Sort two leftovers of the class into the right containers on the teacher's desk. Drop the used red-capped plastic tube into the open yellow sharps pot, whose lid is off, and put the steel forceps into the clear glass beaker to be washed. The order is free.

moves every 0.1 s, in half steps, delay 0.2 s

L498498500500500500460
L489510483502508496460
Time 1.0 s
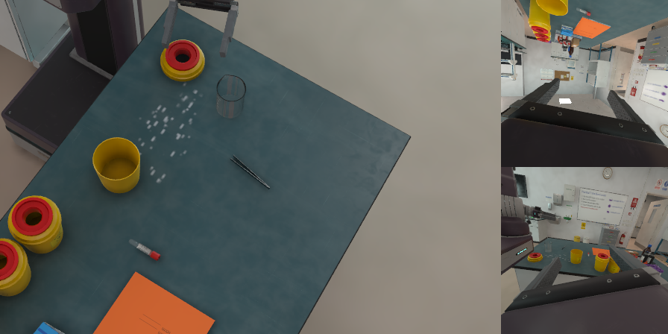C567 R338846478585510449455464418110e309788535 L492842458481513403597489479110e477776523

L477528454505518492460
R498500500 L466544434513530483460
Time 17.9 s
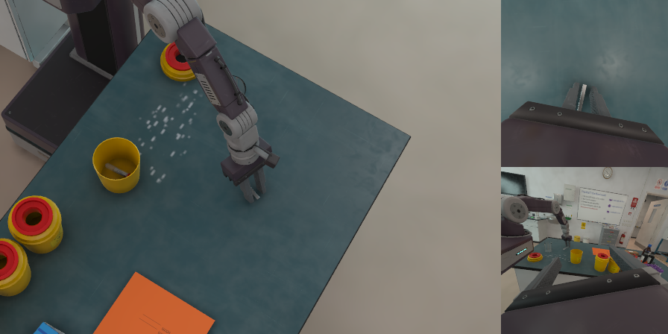C567 R338846477585510449455464418110e309788535 L530926412521594474423500436026e481824467

hold
L500498502500500500474
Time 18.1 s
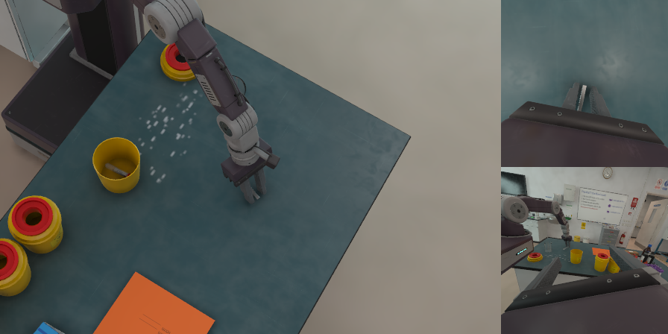C567 R338846477585510449455464418110e309788535 L530926411522594474423500436026e481824467

hold
hold
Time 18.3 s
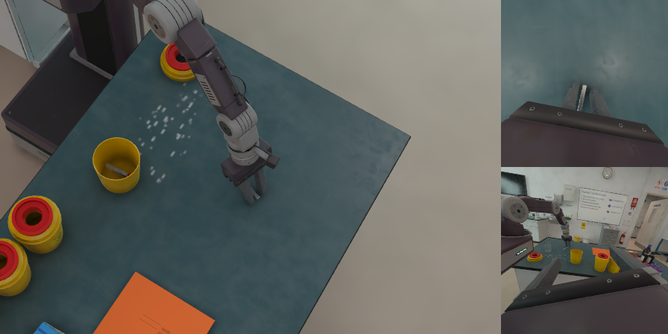C567 R338846477585510449455464418110e309788535 L530926411522594474423500436026e481824467

L498498502
hold
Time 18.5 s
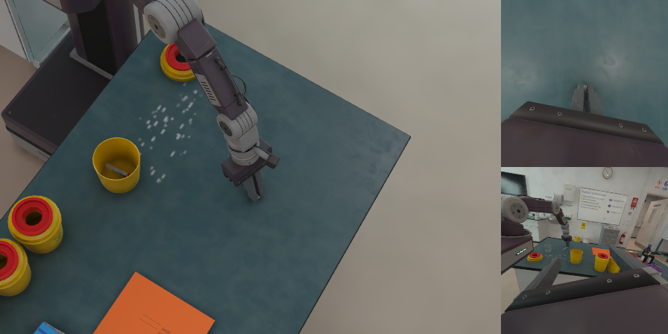C567 R338846477585510449455464418110e309788535 L530926412522594474423500436007e481824467

hold
hold
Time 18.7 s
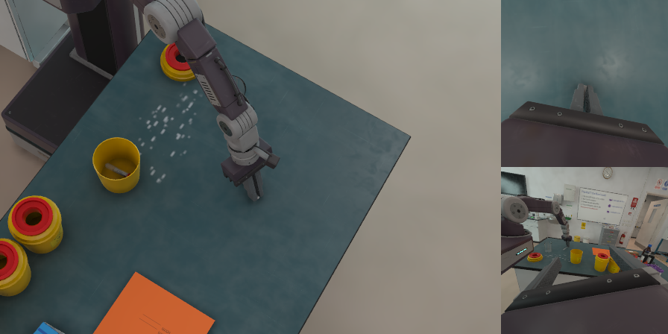C567 R338846477585510449455464418110e309788535 L530926412522594474423500436007e481824467

L500478504
L499454508500498500500
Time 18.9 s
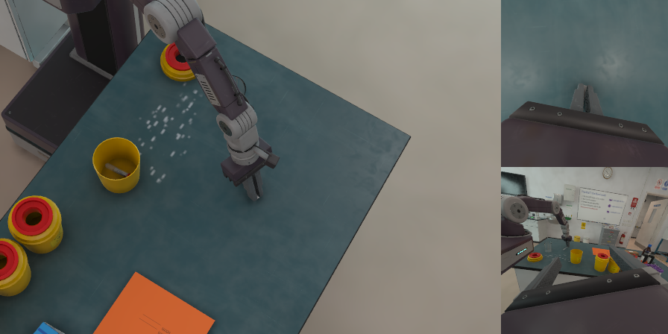C567 R338846477585510449455464418110e309788535 L530926412522594474423500436007e481824467

L499424512500488496500
L499406518502478494500
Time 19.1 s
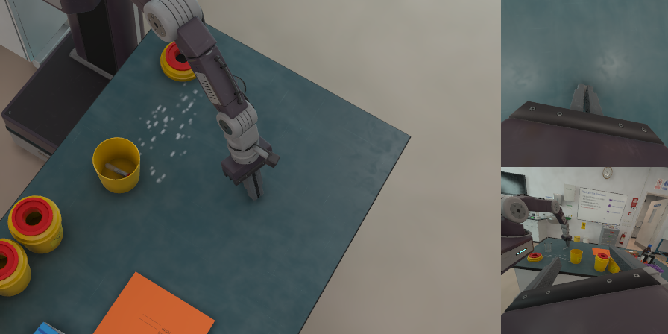C567 R338846477585510449455464418110e309788535 L530924412522594474423500436007e481822467

L499408520505468490500
L499422522507460488500
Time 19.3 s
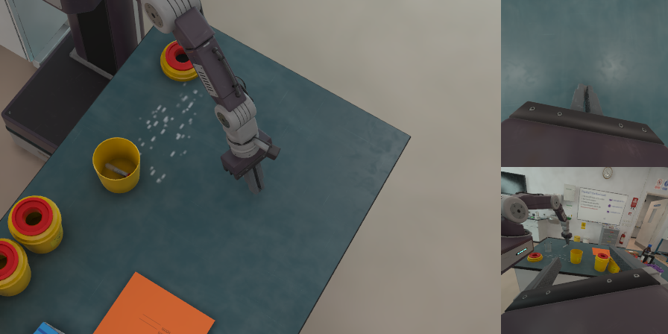C567 R338846477585510449455464418110e309788535 L530916413525594475427501432007e480815468

L500428528507452484500
L502428536509448479500
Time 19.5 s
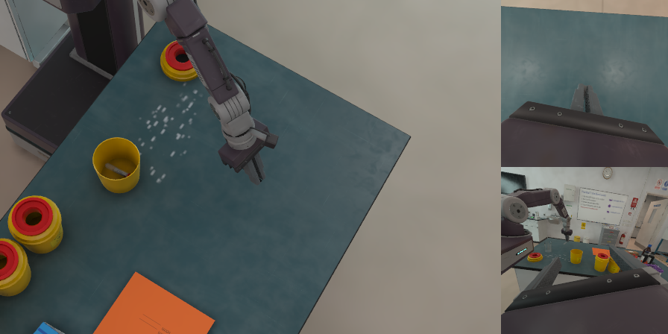C567 R338846477585510449455464418110e309788535 L530908415529593478433504426007e477807469

L501428544510444475500
L499430552510442473500
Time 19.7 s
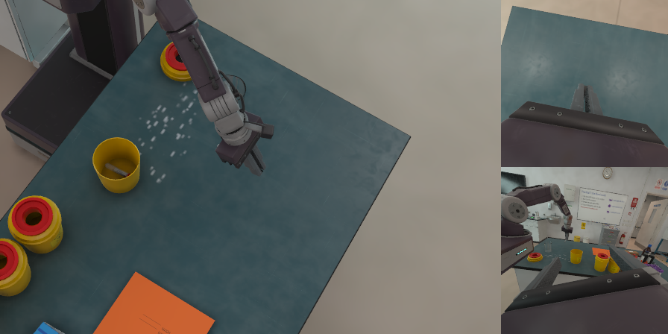C567 R338846477585510449455464418110e309788535 L530899418539591488451510413007e473802469

L496438560510442471500
L494444566510444469500
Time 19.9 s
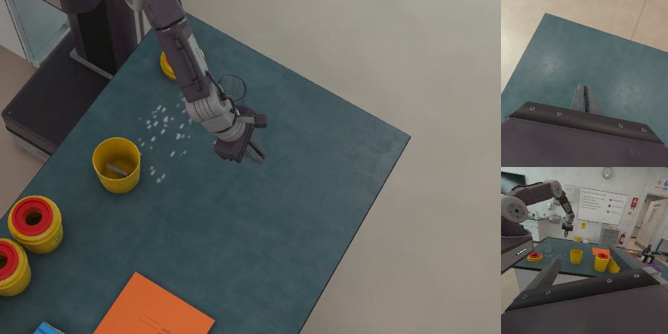C567 R338846477585510449455464418110e309788535 L530892423548588500471516406007e469798468

L493452572510446467500
L491458574510446467500
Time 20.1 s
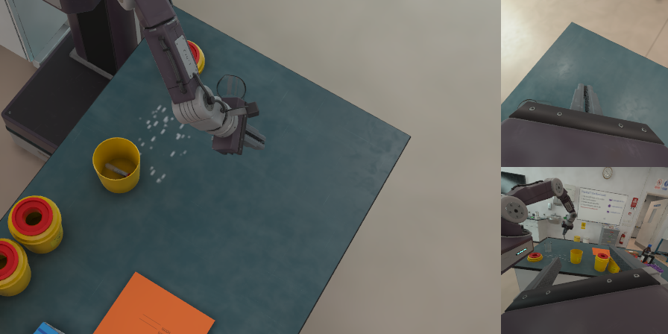C567 R338846477585510449455464418110e309788535 L530887427554584510487520403007e465796467

L489466575512446465500
L489472577513448461500
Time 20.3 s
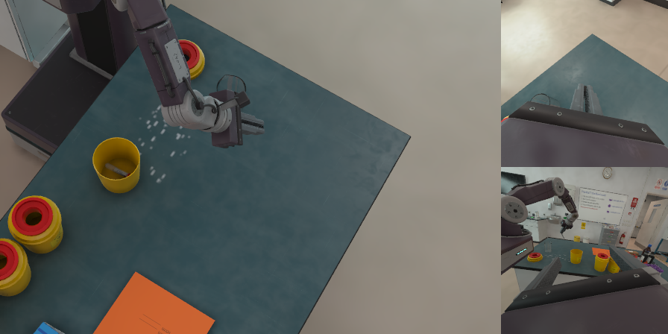C567 R338846477585510449455464418110e309788535 L529881436561575527514524404007e463796466

L487478577513452459500
L487484579513454457500
